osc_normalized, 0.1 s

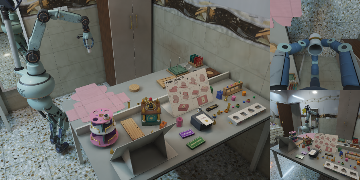R 395 -300 352, -1 1 -100, 81 59 0, 30, tips 0 -22 147, 20 12 147, -20 11 146. Base. Camera -1067 -1924 1271, 66 50 -56, 58 -82 -4

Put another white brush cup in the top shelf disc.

[0.000, 0.000, 0.000, 0.000, 0.000, 0.000, 0.79, 0.000, 0.000, 0.000, 0.000, 0.000, 0.000, 0.000, 0.000, 0.000, -0.179, -0.016, 0.070]
